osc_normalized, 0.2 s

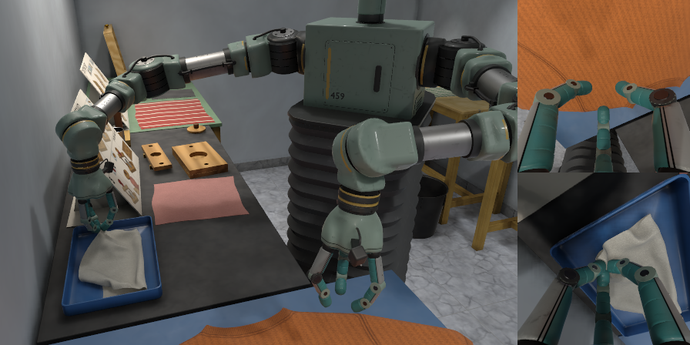R 525 -483 54, -1 0 -100, 22 97 0, 0, tips 0 -5 148, 9 8 147, -6 3 147. L 592 142 141, 17 -3 -99, 76 -64 15, 36, tips 0 26 147, 23 -13 147, -23 -13 147. Base. Camera 1129 288 607, -80 -43 -42, -48 88 -1

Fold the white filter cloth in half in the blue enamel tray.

[-0.098, 0.070, 0.118, -0.005, -0.007, 0.000, 0.95, 0.000, 0.000, 0.000, 0.000, 0.000, 0.000, 0.000, 0.000, 0.000, -0.002, 0.001, 0.001, 0.000, 0.000, 0.000, 0.49, 0.000, 0.000, 0.000, 0.000, 0.000, 0.000, 0.000, 0.000, 0.000, 0.000, 0.000, 0.000]
